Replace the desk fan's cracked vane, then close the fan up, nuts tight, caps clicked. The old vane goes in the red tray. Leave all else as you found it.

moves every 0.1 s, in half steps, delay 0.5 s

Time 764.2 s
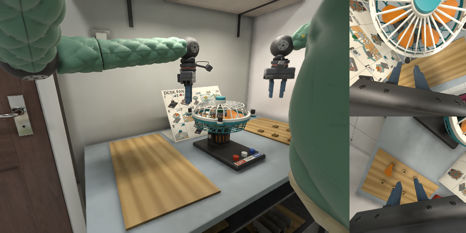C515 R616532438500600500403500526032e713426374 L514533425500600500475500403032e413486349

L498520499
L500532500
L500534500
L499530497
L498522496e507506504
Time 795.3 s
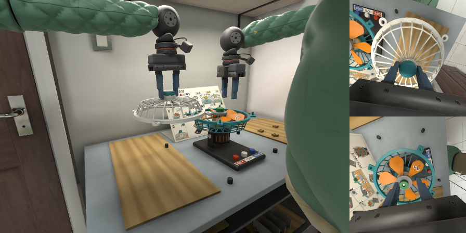C515 R549530417500600500533500405044e672445407 L490526381500600500414501449044e383464316

L497586494e510542503
L499556497
L501534498
L501518498
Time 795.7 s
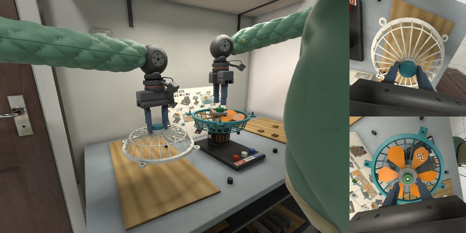C515 R545534418500600500528500404044e668448409 L483550377500600500414500449044e380472308

R504498498 L504514498
hold
L503500499
hold
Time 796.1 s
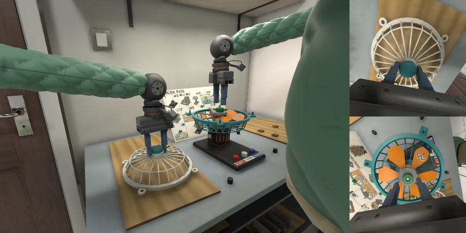C515 R545534418500600500529500404044e668448409 L482567376500600500414500449044e381482307

hold
hold
hold
hold
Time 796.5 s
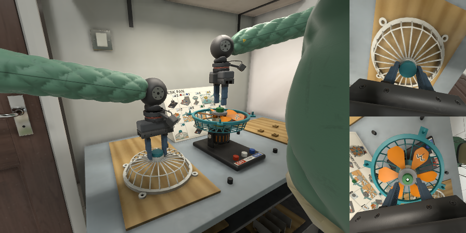C515 R546534417500600500529500404044e668448409 L482569376500600500414500449044e381483307

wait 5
L501500498500502500518
hold
hold
hold
hold
R504496498 L503496499
R504502498
R504510498
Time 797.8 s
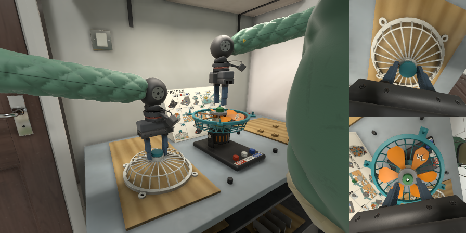C515 R546534418500600500529500404044e668448409 L482570376500600500414500450062e381483307

R503520499
R501524498
R501524498
R501518498
R502512497
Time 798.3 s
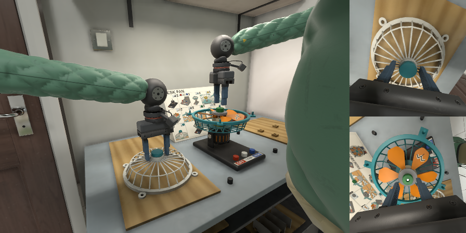C515 R546534418500600500529500404044e668448409 L482570376500600500413500450062e381483307

R502504497
hold
R501498498502500501472
hold
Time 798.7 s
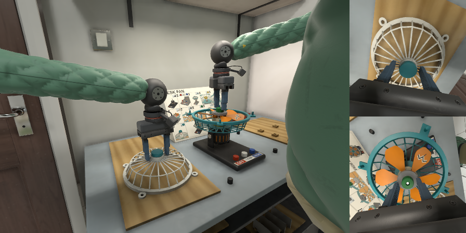C515 R546540418500600500529500404044e668451409 L482570376500600500413500450062e381483307

R503496499500500500500
R503496499
hold
hold
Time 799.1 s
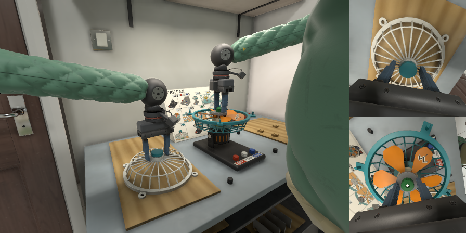C515 R546541417500600500529500404044e668452409 L482570376500600500413500450062e381483307

R501496498500498500500
R501496498500482500500
R501496498500468500500
R501496498500476500500
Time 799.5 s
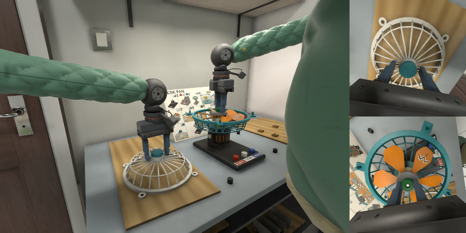C515 R546541418500600500529500404029e668452409 L482570376500600500413500450062e381483307

R501496498500490500500e491496504
hold
hold
hold
hold
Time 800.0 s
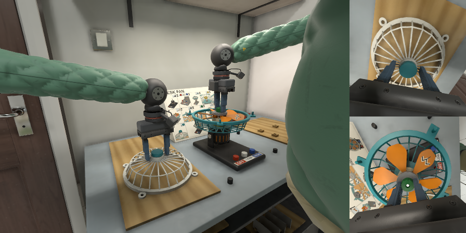C515 R546541418500600500541500409029e668452409 L482570376500600500413500450062e381483307

hold
L503496499
hold
L503498499
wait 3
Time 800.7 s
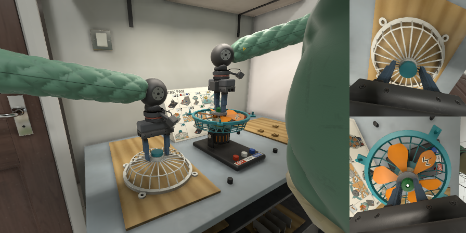C515 R546541418500600500543500410029e667451409 L482570376500600500413500450062e381483307

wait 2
R501496498500454500500 L501484498
R501496498500410500500 L501468498
R501496498500392500500e491496504 L505446496
R502496497500392500500 L508428493500498500512
R502496497500392500500 L516404488e497460510
R502496497500392500500 L525390480e498452515
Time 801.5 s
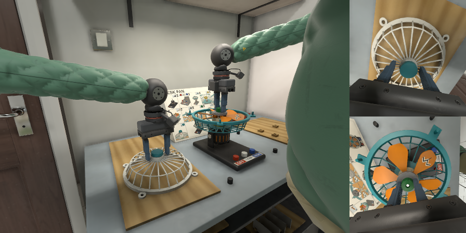C515 R546541418500600500546500411029e667451409 L483569376500600500413500450062e381483307

R502496497499390502500 L532394477e502456520
R502496497499390502500 L532408477
R502496497499390502500e494498503 L524436482
R502496497499392502500 L517464487
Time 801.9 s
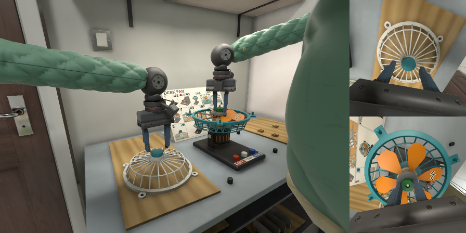C515 R546541418500600500592500461029e667450409 L483559375500600500414500450062e380479307

R502496497499392502500 L508482493
R502496497499390502500e492502502
R502496497497392501500
R502496497497388501500e494498503
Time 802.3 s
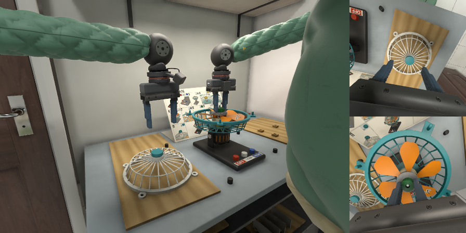C515 R546541418500600500587500549029e666448409 L490536371500600501414500449074e380468310

R502496497497388501500
R504496498497392501500
R504496498498392499500e491500504
R504496498498390499500
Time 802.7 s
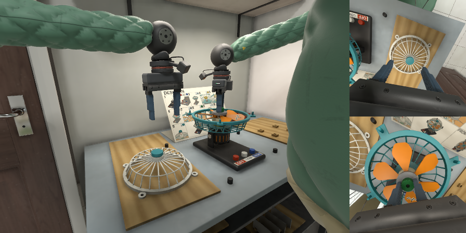C515 R546541418500600500535500594029e666447410 L491533370500600500414500449074e380467311

R502496497498392499500e488498505
R504496498498388499500
R504496498498390499500
R504496498498392499500e491500504
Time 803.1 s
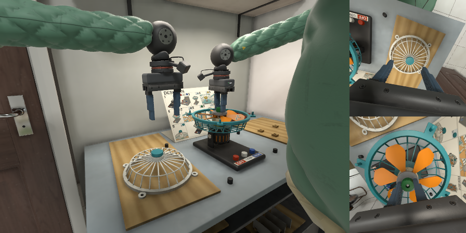C515 R546541417500600500456500590029e666447410 L491533370500600500414500449074e380467311

R504496498498390499500
R503496499498390499500e491498504
R503496499498392499500
R503496499500398500500e486500504
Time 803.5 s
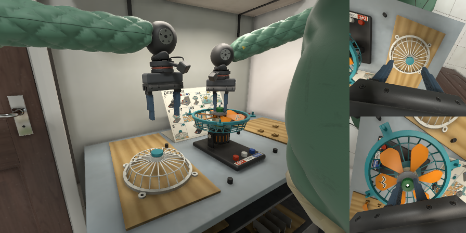C515 R546541417500600500402500519029e666445410 L491533370500600500414500449074e380468311

R503496499500434500500
R503496499500478500500
L503498499
hold
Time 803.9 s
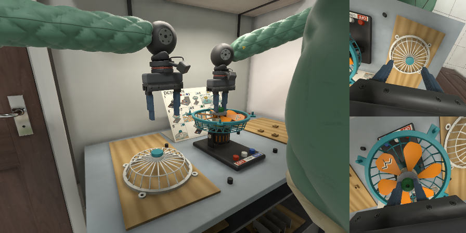C515 R546541417500600500413500451029e665444410 L491533370500600500414500449074e380468311

hold
hold
R501496498500500500510
hold
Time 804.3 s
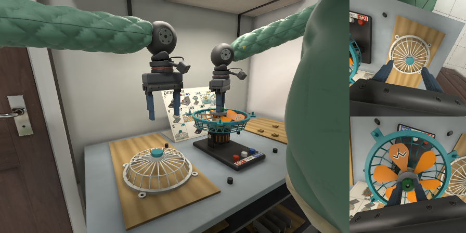C515 R546541418500600500447500416029e665444410 L491533370500600500414500449074e380468311

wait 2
R502498497500526500500
R502498497500570500500
R503498499500602500500e491508504
R503498499498612499500
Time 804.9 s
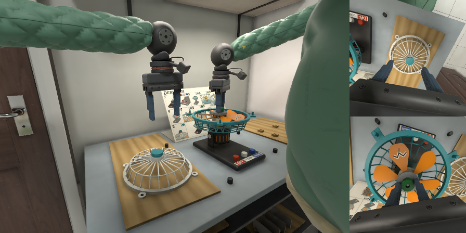C515 R546541418500600500447500415039e665443410 L491533370500600500414500449074e380468311

R501496498498614499500
R502498497501614498500e491512504
R501498498501612498500
R501498498500610500500e494508503
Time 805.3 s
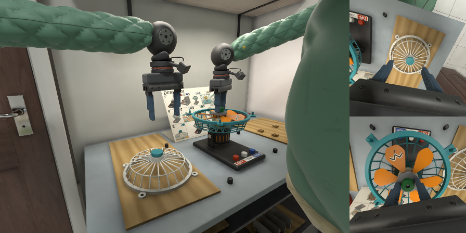C515 R546541417500600500422500437039e665444410 L491533370500600500414500449074e381468311

R501498498500610500500
R503496499501612498500
R504498498501612498500e496510502
R501496498502610501500
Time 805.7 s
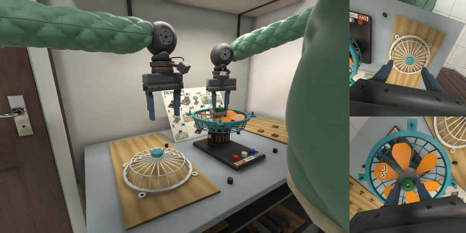C515 R546541417501600499400501506039e665445410 L491533370500600500414500449074e381468311

R499496497502612501500e496512502
R501498498500612500500
R501498498500612500500e494508503
R502498497500614500500
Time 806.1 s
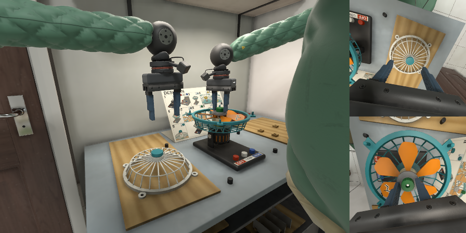C515 R546541418501600499446501584039e666446410 L491533370500600500414500449074e381468311

R502496497500614500500
R501498498500614500500e496510502
R501498498501612498500
R501498498501614498500e488508505
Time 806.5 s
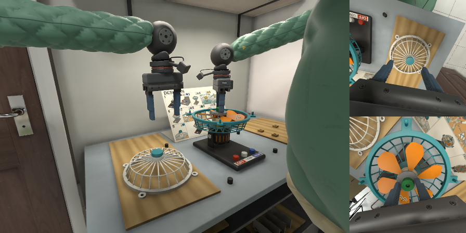C515 R546541418500600499515501599039e666447409 L491533370500600500414500449074e380468311

R502498497500610500500
R501496498500612500500e496512502
R501498498500614500500
R501496498500612500500e494510503
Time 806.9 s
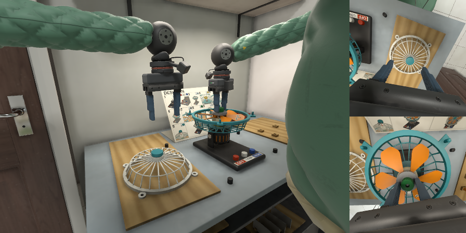C515 R546541417499600499583501555039e667448409 L491533370500600500414500449074e380468311

R501498498500612500500
R501498498500610500500e494510503
R502500497498590499500
R501496498500544500500
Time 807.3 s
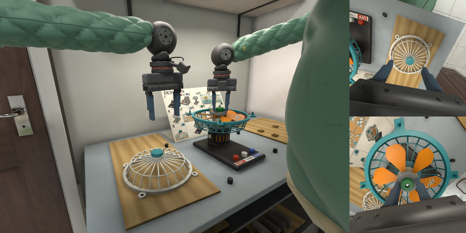C515 R546541417499600500594500465039e667450409 L491533370500600500414500449074e381468311

hold
hold
R501498498500500500478
hold
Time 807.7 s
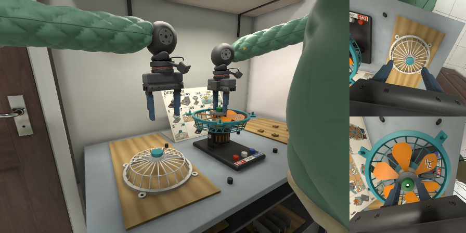C515 R546541418499600500539500408039e668451409 L491533370500600500414500449074e381467311

hold
hold
hold
hold
hold
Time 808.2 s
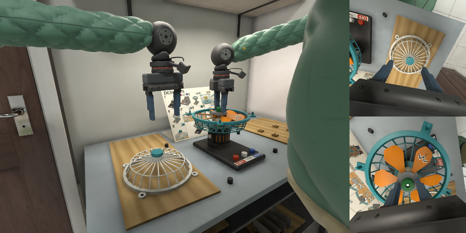C515 R546541418500600500528500404039e668451409 L491533370500600500414500449074e381467311

hold
R501496498500454500500
R501496498500406500500e491494504
R501496498500388500500
R501496498500388500500
R502496497500388500500e494496503
R502496497500388500500
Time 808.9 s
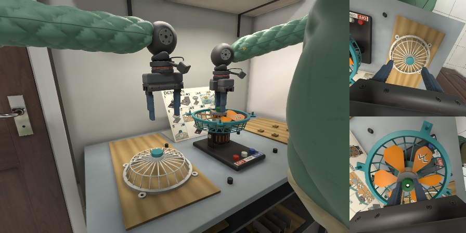C515 R546541418500600500528500404029e668451409 L491533370500600500414500449074e381467311

R502496497499388502500
R502494497499388502500e489498503
R502494497499386502500
R502494497499388502500
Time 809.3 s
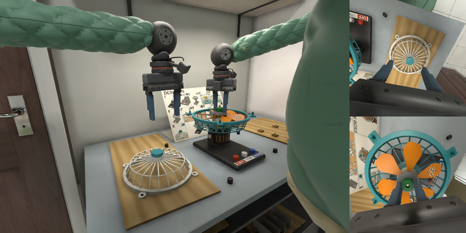C515 R546541418500600500586500449029e667450409 L491533370500600500414500449074e381468311

R502494497499388502500e494500503
R502494497499388502500
R502494497497386501500e491498504
R502494497497388501500
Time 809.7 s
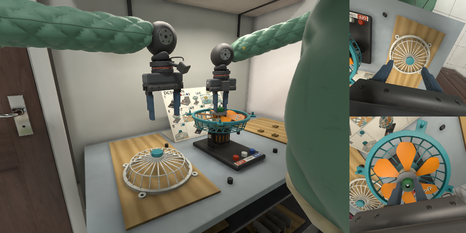C515 R546541418500600500592500540029e666448409 L491533370500600500414500449074e380468311

R502494497497386501500e494500503
R504494498497388501500
R504494498497386501500e489498503
R504494498497388501500
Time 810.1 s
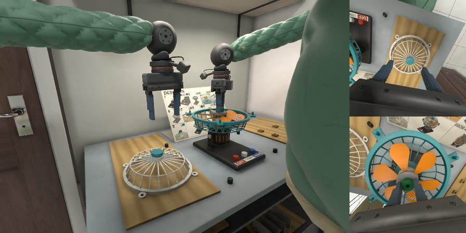C515 R546541418500600500542500591029e666447409 L491533370500600500414500449074e380467311

R502492497497388501500
R504492498498388499500e491500504
R504492498498388499500e488496505
R504492498498386499500e491496504
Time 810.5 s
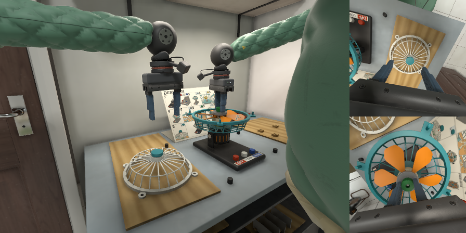C515 R546541418500600500452500588029e666446410 L491533370500600500414500449074e380468311

R504492498498388499500e486500504
R503492499498386499500e491500504
R503492499498388499500e491500504
R503492499498396499500e491500504
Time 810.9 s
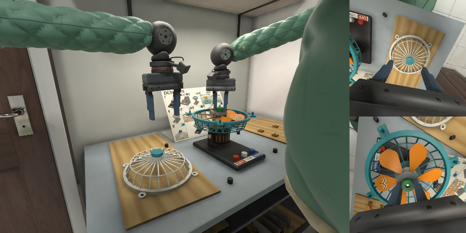C515 R546541417500600501406500533029e666445409 L491533370500600500414500449074e380468311

R503492499498436499500e494502503
R503492499498474499500
hold
hold
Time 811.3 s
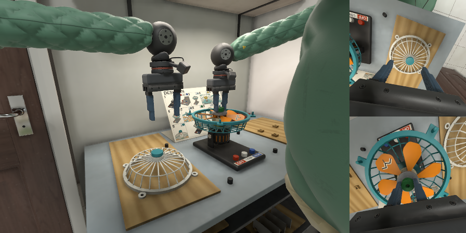C515 R546541417500600501412500452029e666444409 L491533370500600500414500449074e380468311

R503492499498502499510
hold
hold
hold
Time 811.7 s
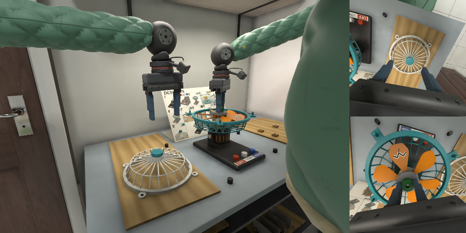C515 R546541418500600500447500415029e665443409 L491533370500600500414500449074e380468311

R501498498500508500500
R501498498500546500500
R502498497501588498500
R502498497501610498500e488508505
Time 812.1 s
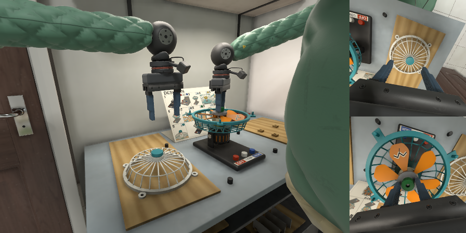C515 R546540418500600500447500416039e665443409 L491533370500600500414500449074e380468311

R501498498500612500500
R501498498500612500500e491510504
R502498497500614500500
R502498497500614500500e494510503
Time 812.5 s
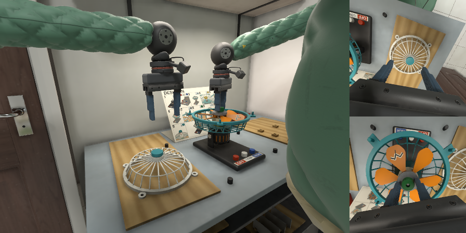C515 R546540418500600500422500438039e665444410 L491533370500600500414500449074e380468311

R503500499500612500500
R501498498500612500500e494510503
R501498498500610500500
R501496498501610498500e491508504
